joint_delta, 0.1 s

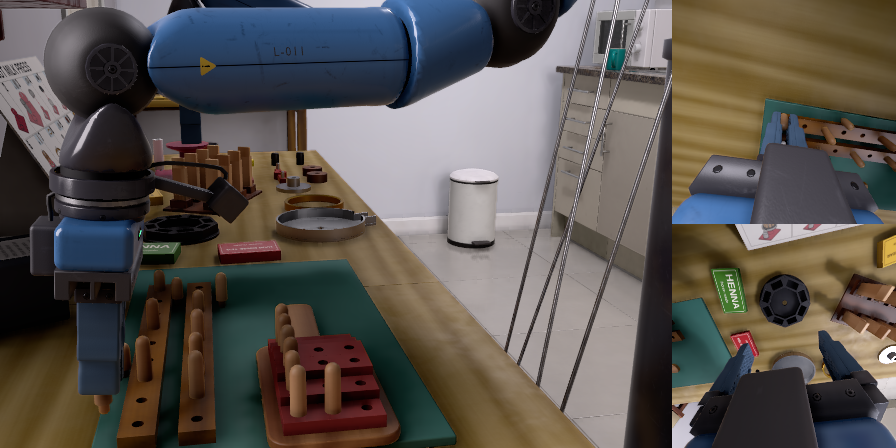R joints 5 27 87 0 -114 -5, 583 -261 166, 0 0 -100, 0 -100 0, 94. L joints 14 37 52 1 -84 -15, 650 351 70, 9 0 -100, -1 -100 0, 11. Torso joints 716. Base. Camera 569 869 316, -18 -95 -26, -98 18 0

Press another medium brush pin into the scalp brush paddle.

R500499502500499500500 L507430667501401495489 B500500500
